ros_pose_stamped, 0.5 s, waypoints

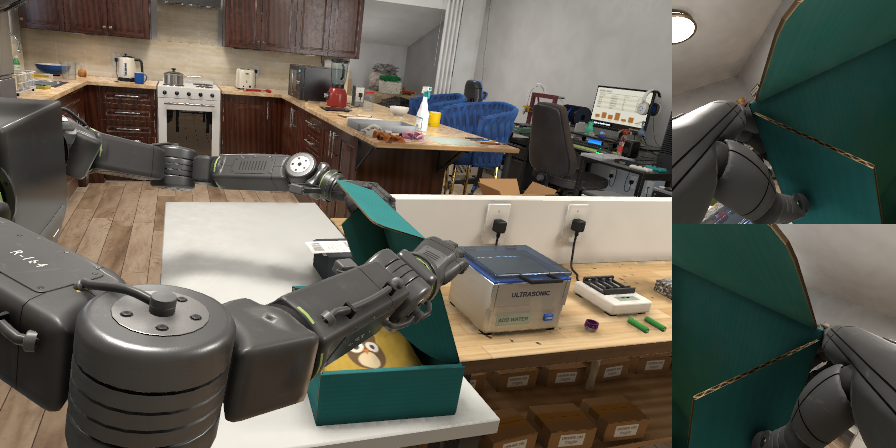R 649 -110 1010, 41 58 -71, 64 37 67, 53, tips 10 6 104, 17 72 105, 3 71 105, -11 67 102, -23 69 92. L 659 134 1009, 37 -61 -70, -61 42 -68, 31, tips 10 -17 104, 18 -63 105, 3 -59 105, -10 -56 102, -23 -58 91. Base. Camera 310 -720 1302, 28 91 -31, 96 -27 9
right_pose: {position: {x: 0.6487, y: -0.1097, z: 1.0100}, orientation: {x: 0.416, y: 0.825, z: 0.379, w: 0.059}}
right_gripper: {position: 0.0530}
right_thumb: {thumb_x: 0.0100, thumb_y: 0.0059, thumb_z: 0.1039}
right_index: {index_x: 0.0174, index_y: 0.0721, index_z: 0.1054}
right_middle: {middle_x: 0.0032, middle_y: 0.0709, middle_z: 0.1052}
right_ring: {ring_x: -0.0105, ring_y: 0.0671, ring_z: 0.1025}
right_little: {little_x: -0.0226, little_y: 0.0685, little_z: 0.0915}
left_pose: {position: {x: 0.6590, y: 0.1338, z: 1.0093}, orientation: {x: -0.383, y: 0.840, z: -0.382, w: 0.047}}
left_gripper: {position: 0.0312}
left_thumb: {thumb_x: 0.0095, thumb_y: -0.0170, thumb_z: 0.1040}
left_index: {index_x: 0.0176, index_y: -0.0627, index_z: 0.1052}
left_middle: {middle_x: 0.0032, middle_y: -0.0589, middle_z: 0.1046}
left_ring: {ring_x: -0.0105, ring_y: -0.0559, ring_z: 0.1022}
left_little: {little_x: -0.0235, little_y: -0.0576, little_z: 0.0915}
base: {forward: 0.0000, left: 0.0000, turn_left: 0.000}

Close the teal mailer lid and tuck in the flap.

right_pose: {position: {x: 0.6233, y: -0.1085, z: 0.9928}, orientation: {x: 0.376, y: 0.817, z: 0.414, w: 0.141}}
right_gripper: {position: 0.0507}
right_thumb: {thumb_x: 0.0129, thumb_y: 0.0073, thumb_z: 0.1044}
right_index: {index_x: 0.0174, index_y: 0.0723, index_z: 0.1054}
right_middle: {middle_x: 0.0032, middle_y: 0.0710, middle_z: 0.1052}
right_ring: {ring_x: -0.0106, ring_y: 0.0678, ring_z: 0.1024}
right_little: {little_x: -0.0227, little_y: 0.0683, little_z: 0.0915}
left_pose: {position: {x: 0.6336, y: 0.1338, z: 0.9921}, orientation: {x: -0.344, y: 0.830, z: -0.420, w: 0.125}}
left_gripper: {position: 0.0309}
left_thumb: {thumb_x: 0.0120, thumb_y: -0.0178, thumb_z: 0.1045}
left_index: {index_x: 0.0176, index_y: -0.0619, index_z: 0.1052}
left_middle: {middle_x: 0.0033, middle_y: -0.0590, middle_z: 0.1046}
left_ring: {ring_x: -0.0105, ring_y: -0.0563, ring_z: 0.1021}
left_little: {little_x: -0.0235, little_y: -0.0574, little_z: 0.0914}
base: {forward: 0.0001, left: 0.0001, turn_left: 0.000}
